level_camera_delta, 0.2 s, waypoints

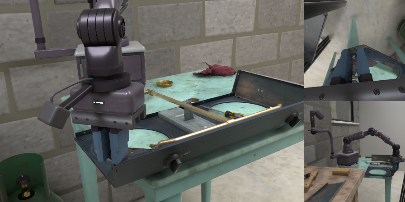R -69 214 405, 0 100 0, -94 0 33, 12. Camera 307, -1 32 95, 100 4 0

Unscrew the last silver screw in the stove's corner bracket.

R500500500500552500500
